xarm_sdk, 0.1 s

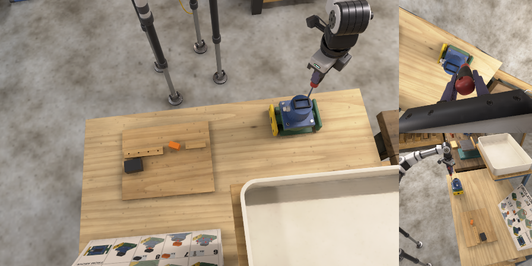R 798 172 236, 1 1 -100, -32 95 0, 33. Base. Camera 1072 -254 995, -34 6 -94, 43 90 -9
arm.set_servo_cartesian([797.6, 172.2, 235.9, 179.7, 0.9, -161.6])
arm.set_gripper_position(257)
base.move(0.0, 0.0, 0.0)

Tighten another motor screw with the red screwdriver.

arm.set_servo_cartesian([798.1, 172.0, 240.4, 179.9, 0.4, -152.4])
arm.set_gripper_position(183)
